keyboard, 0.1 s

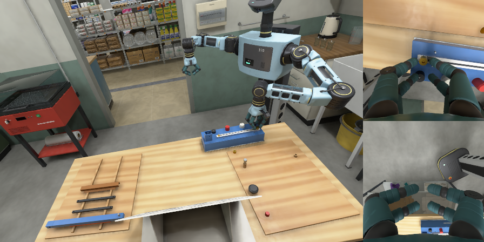R -2 535 1247, 0 100 0, 100 0 9, 13, tips 19 -15 109, 19 14 109, -19 15 109, -19 -15 109. L 317 677 799, 0 100 1, -97 1 -24, 21, tips 19 19 131, 19 -19 131, -19 -18 131, -19 18 131. Base. Camera 770, -9 60 80, 99 14 0

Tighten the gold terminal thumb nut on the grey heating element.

R> x1 L> a3 s3 q13
